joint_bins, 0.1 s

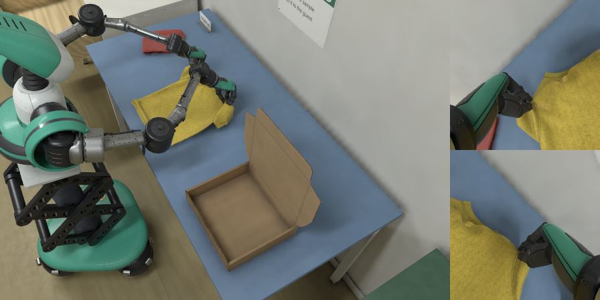R joints 87 17 -75 62 40 -72 49, 712 -94 78, 3 -13 -99, 100 -7 4, 0, tips 15 35 125, 21 49 125, 4 48 126, -13 47 122, -28 49 109. L joints 108 24 -110 71 64 -61 62, 697 133 83, 2 13 -99, -99 -10 -3, 0, tips 15 -34 126, 23 -48 125, 5 -49 126, -13 -47 122, -28 -49 110. Torso joints 200. Base. Camera 133 -1047 1194, 31 52 -80, 86 -50 1

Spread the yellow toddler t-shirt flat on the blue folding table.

128 128 128 128 128 127 128 0 128 128 128 128 128 128 128 128 128 128 128 128 128 128 128 128 127 128 127 129 128 126 0 128 128 128 128 128 128 128 128 128 128 128 128 128 128 128 128 128 128 128
